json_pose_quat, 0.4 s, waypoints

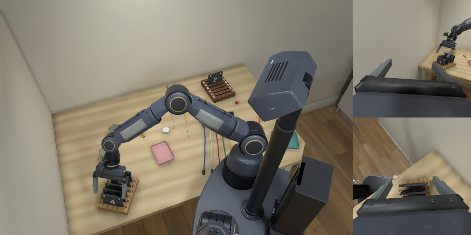R 522 170 137, -13 54 -83, 97 23 0, 110. L 211 502 279, 98 -19 -7, -20 -97 -16, 110. Base. Camera 4 587 1320, 28 -58 -76, -91 -42 -1
{"right": {"position": [0.522, 0.170, 0.137], "rotation": [0.228, -0.593, -0.750, -0.182], "gripper": 0.110}, "left": {"position": [0.211, 0.502, 0.279], "rotation": [0.013, 0.721, -0.127, 0.681], "gripper": 0.110}, "base": [0.000, 0.000, 0.000]}

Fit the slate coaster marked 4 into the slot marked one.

{"right": {"position": [0.521, 0.176, 0.077], "rotation": [0.227, -0.593, -0.752, -0.177]}, "left": {"rotation": [0.013, 0.720, -0.128, 0.682]}}
